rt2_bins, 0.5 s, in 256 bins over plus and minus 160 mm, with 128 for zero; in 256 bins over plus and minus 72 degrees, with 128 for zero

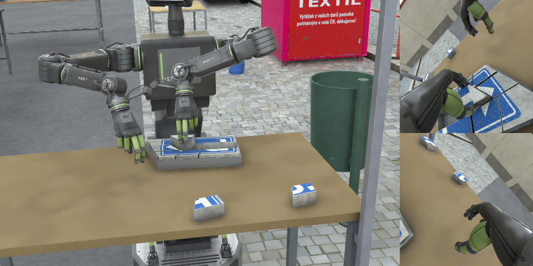R 551 -194 100, -1 -1 -100, 94 33 -1, 66, tips 15 6 125, 24 87 126, 7 87 126, -10 40 66, -21 40 59. L 395 -26 83, 1 4 -100, -100 10 -1, 46, tips 15 -16 125, 24 -77 125, 7 -77 125, -10 -43 56, -22 -42 51. Base. Camera 1963 -162 705, -93 11 -36, 14 99 -3

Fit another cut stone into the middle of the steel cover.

0 128 128 128 128 128 128 79 128 128 128 128 128 128 128 128 128 128 128 128 128 128 128 128 127 112 128 128 128 172 128 128 128 128 128 128 128 128 128 128 128 128 128 128 128 128 128 128
